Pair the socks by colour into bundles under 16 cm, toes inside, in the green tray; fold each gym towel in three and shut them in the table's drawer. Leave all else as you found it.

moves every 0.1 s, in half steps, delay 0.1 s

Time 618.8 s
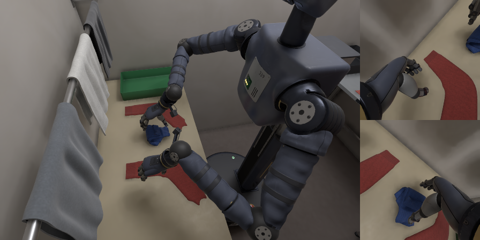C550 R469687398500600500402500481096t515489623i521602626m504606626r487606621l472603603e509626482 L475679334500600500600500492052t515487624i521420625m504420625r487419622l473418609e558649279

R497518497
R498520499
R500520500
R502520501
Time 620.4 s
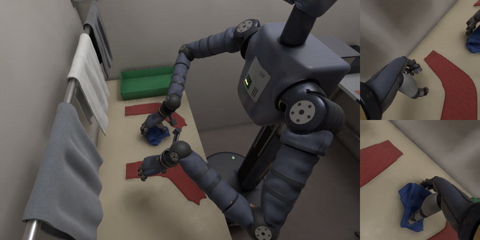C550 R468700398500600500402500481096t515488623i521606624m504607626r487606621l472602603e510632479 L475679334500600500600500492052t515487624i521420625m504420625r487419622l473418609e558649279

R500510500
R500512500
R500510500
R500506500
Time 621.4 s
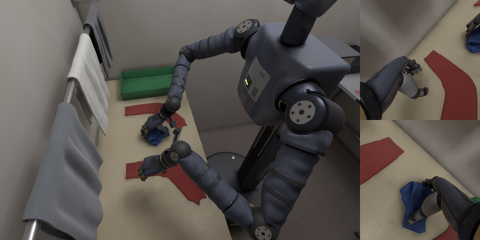C550 R467704398500600500402500481096t515489623i521603625m504605626r487605621l473600604e511633478 L475679334500600500600500492052t515487624i521420625m504420625r487419622l473418609e558649279

Rt500505501i500494500m500494500r500495500l500495502
Rr500494500l500495502
Ri500496500m500495500r500494500l499494501
Rt500502499i500495500m500495500r500494500l499495501
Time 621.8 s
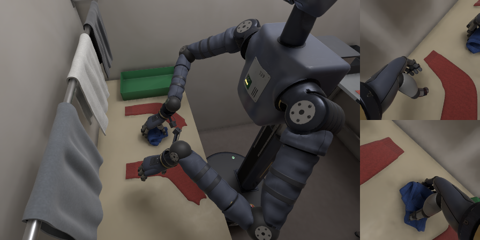C550 R467703398500600500402500481084t515496625i521593625m504597625r487597621l473591609e511633478 L475679334500600500600500492052t515487624i521420625m504420625r487419622l473418609e558649279

Rt500503499i500495500m500495500r500494500l500497500
Rt500504500i500495500m500495500r500494500l500501499
Rt500506500i500495500m500495500r500494500l499503498
Rt500507500i500495500m500495500r500495500l499504498
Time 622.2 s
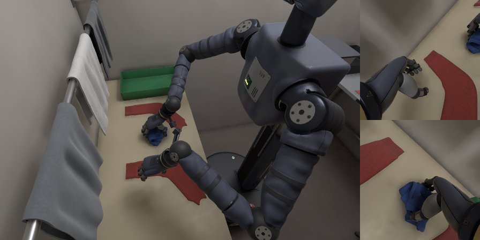C550 R467703398500600500402500481075t515499624i521587625m504591625r487590621l474582611e511633478 L475679334500600500600500492052t515487624i521420625m504420625r487419622l473418609e558649279

Ri500495500m500495500r500495500l499506498
Rt500506500i500495500m500495500r500495500l499508498
Rt500506500i500495500m500495500r500495500
Rt500506500i500495500m500495500r500495500
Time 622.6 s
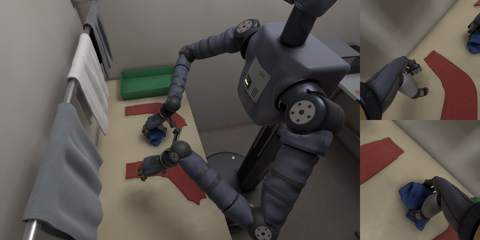C550 R467703398500600500402500481062t515506624i521581625m504585625r487583621l473585610e511633478 L475679334500600500600500492052t515487624i521420625m504420625r487419622l473418609e558649279

Rt500506500i500495500m500495500r500495500
Rt500506500i500495500m500495500r500495500
Rt500505500i500495500m500495500r500495500
Rt500505500i500495500m500495500r500495500
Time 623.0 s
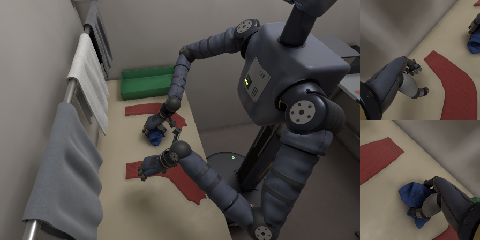C550 R467703398500600500402500481051t515512624i521576625m504579625r487577621l472590609e511633478 L475679334500600500600500492052t515487624i521420625m504420625r487419622l473418609e558649279

Rt500505500i500495500m500495500r500495500
Ri500495500m500495500r500495500
Rt500504500i500494500m500495500r500495500
Rt500505500i500494500m500495500r500495500
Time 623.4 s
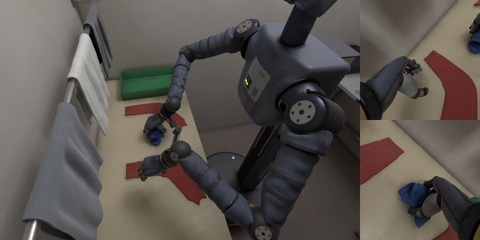C550 R467703398500600500402500481042t515516624i521571626m504573625r487571622l472590609e511633478 L475679334500600500600500492052t515487624i521420625m504420625r487419622l473418609e558649279

Ri500494500m500495500r500495500
Rt500505500i500494500m500495500r500495500
Rt500505500i500493500m500495500r500495500
Rt500505500i500493499m500495500r500495500
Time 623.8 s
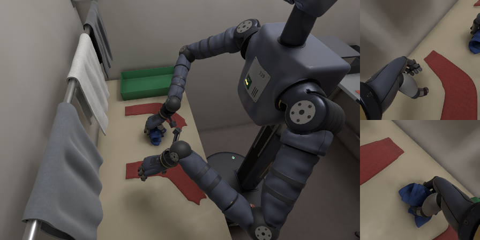C550 R468703398500600500402500481034t515518625i521565626m504567625r487565622l472590609e511633478 L475679333500600500600500492052t515487624i521420625m504420625r487419622l473418609e558649279

Rt500506500i500492499m500495500r500495500
Rt500507500i500492499m500495500r500495500
Rt500502500m500495500r500495500
Ri500492499m500494499r500494500
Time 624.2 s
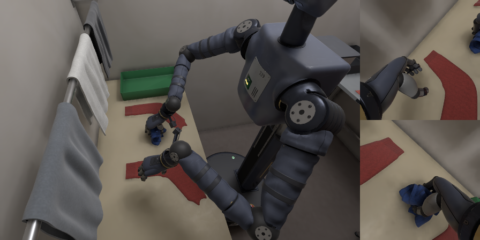C550 R467703398500600500402500481026t515520625i521560626m504562626r488559622l472590609e511633478 L475679334500600500600500492052t515487624i521420625m504420625r487419622l473418609e558649279

Rt500502499i500497499m500494499r500494500
Rm500494500r500494500
Rm500495500r500494499
Rm500494500r500494499
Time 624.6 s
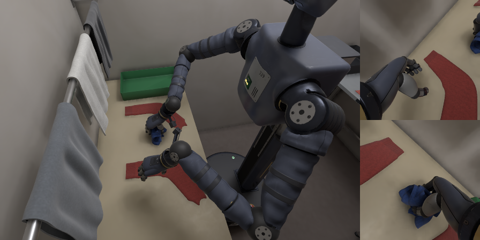C550 R467703398500600500402500481025t515517625i521557626m504556626r487553622l472590609e511633478 L475679334500600500600500492052t515487624i521420625m504420625r487419622l473418609e558649279

Rm500493499
Rm500493499
Rt500512499i500495499m501496498r500499500
Rt502527495i499488496m501493496
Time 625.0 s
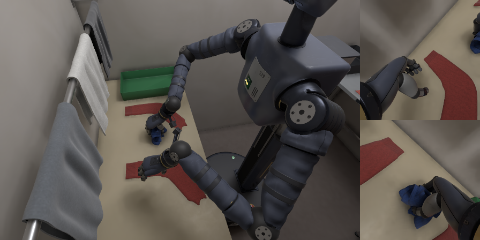C550 R467703398500600500402500481024t515516625i521557626m503552627r487548622l472590609e511633478 L475679334500600500600500492052t515487624i521420625m504420625r487419622l473418609e558649279

Rt503539488i499481492m501490494r500499500l501499500
Rt504540485i499480491m501487493
Rl500498500
Rt504538486l500498501
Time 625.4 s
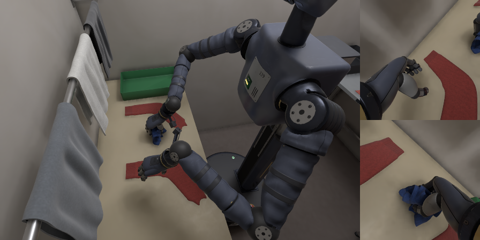C550 R468703398500600500402500481014t515523624i523552625m504552626r487549622l473589609e511633478 L475679334500600500600500492052t515487624i521420625m504420625r487419622l473418609e558649279

Rt504538485i499480491m501485493l500498501
Rt504539485i500479491
Ri499479491l501501500
hold
